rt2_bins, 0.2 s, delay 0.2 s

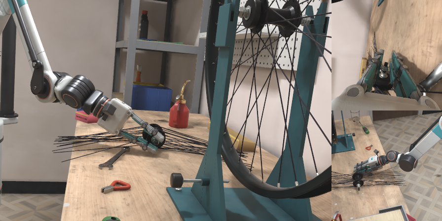R 779 122 38, 79 40 -46, -36 -30 -88, 23. Camera 1302 -673 275, -52 84 -15, 84 54 10

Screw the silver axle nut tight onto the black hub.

0 128 128 128 128 128 128 255
